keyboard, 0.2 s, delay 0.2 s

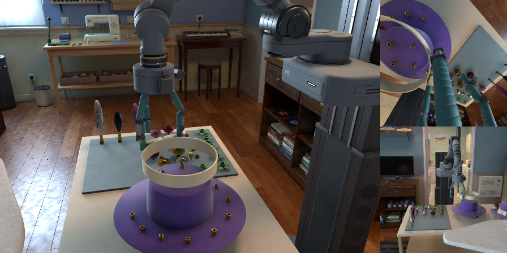R -89 373 759, 0 100 0, -100 0 -1, 104. Camera 1336, 0 41 91, 100 0 0

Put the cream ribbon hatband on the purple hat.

> d3 f12 w2 i1 e1 x9
